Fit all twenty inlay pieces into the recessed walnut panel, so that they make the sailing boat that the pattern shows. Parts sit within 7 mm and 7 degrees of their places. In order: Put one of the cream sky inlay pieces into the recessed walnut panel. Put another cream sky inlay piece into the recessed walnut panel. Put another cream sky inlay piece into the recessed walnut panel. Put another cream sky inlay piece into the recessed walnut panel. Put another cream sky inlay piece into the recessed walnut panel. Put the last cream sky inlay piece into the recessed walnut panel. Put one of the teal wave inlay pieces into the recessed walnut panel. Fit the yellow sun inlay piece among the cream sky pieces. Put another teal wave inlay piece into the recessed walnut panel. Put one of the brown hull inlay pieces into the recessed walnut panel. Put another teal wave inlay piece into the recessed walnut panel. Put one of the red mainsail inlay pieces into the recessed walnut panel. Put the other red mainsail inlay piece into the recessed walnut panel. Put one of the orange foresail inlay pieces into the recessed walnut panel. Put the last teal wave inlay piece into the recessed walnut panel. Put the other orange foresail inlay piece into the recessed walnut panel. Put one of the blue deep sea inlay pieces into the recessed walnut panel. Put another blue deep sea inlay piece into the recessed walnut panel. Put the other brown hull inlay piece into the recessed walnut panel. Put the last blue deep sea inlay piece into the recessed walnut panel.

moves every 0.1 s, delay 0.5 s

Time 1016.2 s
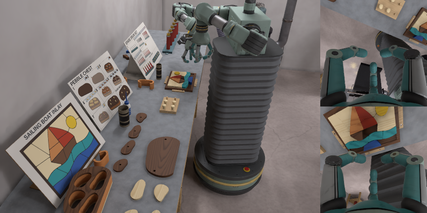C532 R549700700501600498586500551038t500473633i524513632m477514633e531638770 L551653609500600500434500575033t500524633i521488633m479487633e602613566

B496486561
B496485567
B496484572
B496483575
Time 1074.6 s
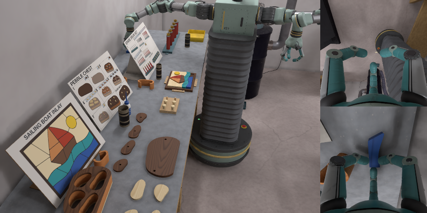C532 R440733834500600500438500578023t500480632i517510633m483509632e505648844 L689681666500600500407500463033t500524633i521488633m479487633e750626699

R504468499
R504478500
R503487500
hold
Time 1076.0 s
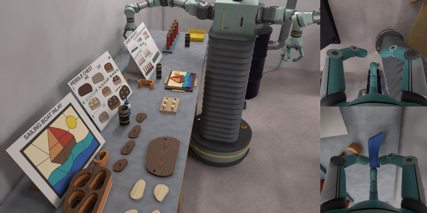C532 R442714834500600500437500578023t500480633i517510633m484509632e509638848 L689681666500600500407500463033t500524633i521488633m479487633e750626699

R501475500e500477500 L502476501e500477499
R501478500e500478500 L501479501e500478499
R501483501e500481500 L501484500e500480499
R501491501
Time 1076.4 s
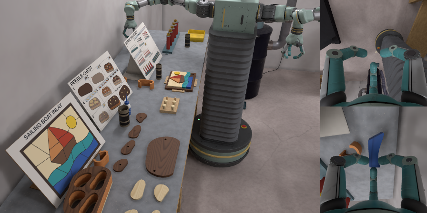C532 R442705834500600500437500578023t500480633i517510633m484509632e509630848 L689672666500600500407500463033t500524633i521488633m479487633e750618699

hold
hold
hold
hold
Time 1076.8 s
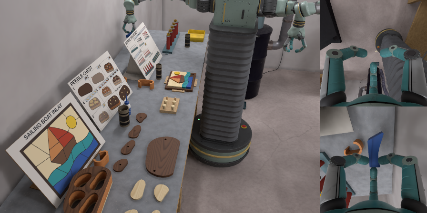C532 R442697834500600500437500578023t500480633i517510633m484510632e509622848 L689664666500600500407500463033t500524633i521488633m479487633e750610699

L501498501
R502495501500501501500
R502488501
R502476500
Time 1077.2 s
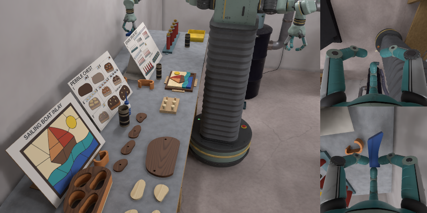C532 R442697834500600500437500578023t500480633i517510633m484510632e508621847 L689664666500600500407500463033t500524633i521488633m479487633e751609699

R503457500
R506441499e508468503
R511429497e513461504
R517426491e515460504
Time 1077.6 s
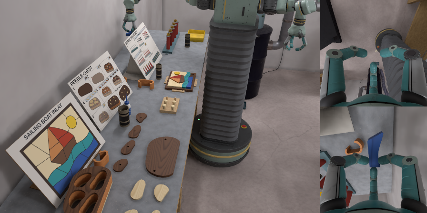C532 R442696834500600500438500578023t500480633i517510633m484510632e509620848 L689664666500600500407500463033t500524633i521488633m479487633e750609699

R527433479
R536446465
R543463452
R545479442e511488504
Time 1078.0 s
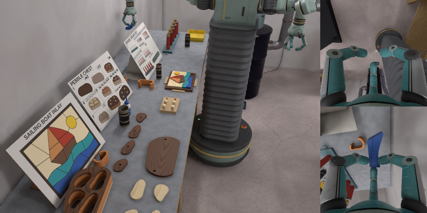C532 R444674833499600500438500578023t500480633i517510633m484510632e512610849 L689664666500600500407500463033t500524633i521488633m479487633e750609699

R543494436499499500500e501501501
R541503432499498500500e490509495
R540509432499498499500e482512490
R540514433499498499500e475515484
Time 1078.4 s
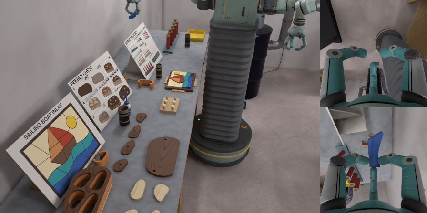C532 R455657822499600500438499578023t500480633i518510633m484510632e519597851 L689664666500600500407500463033t500524633i521488633m479487633e750609699

R541522437499498499500e471520480
R542531441499497500500e469525477
R543537444499497500500
R543538445499497500500
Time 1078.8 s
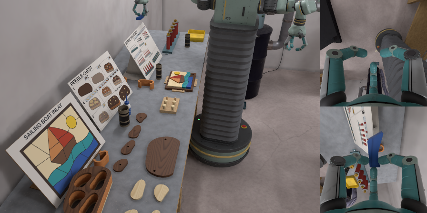C532 R471658795499600501436499577023t500480633i518510633m484510632e517598850 L689664666500600500407500463033t500524633i521488633m479487633e750609699

R543539446
R543539446499498499500
R543539446499498499500
R544538447499497499500
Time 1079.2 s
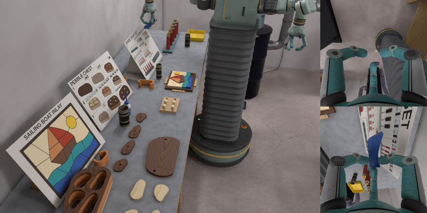C532 R484667776499600501434499575023t500480633i518510633m484510632e507606843 L689664666500600500407500463033t500524633i521488633m479487633e750609699

R549538451499497500500
R553537455499497500500
R557536459499497500500
R559536461500497500500e490542417
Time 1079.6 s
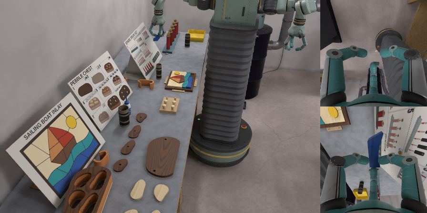C532 R499682756499600500432499573023t500480633i518510633m484510632e493615825 L689664666500600500407500463033t500524633i521488633m479487633e751609699

R560536462500497500500
R560535463499497500500
R559535467499498500500
R556535474499498500500
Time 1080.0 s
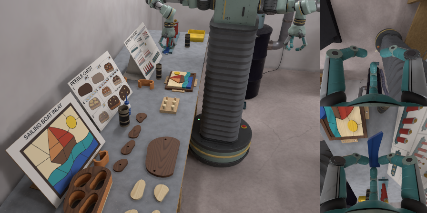C532 R520698737499600500429499570023t500480633i518510633m484510632e483627799 L689664666500600500407500463033t500524633i521488633m479487633e751609699

R548533485t500503498i497497498m500499500
R536529495
R522522501
R512514502
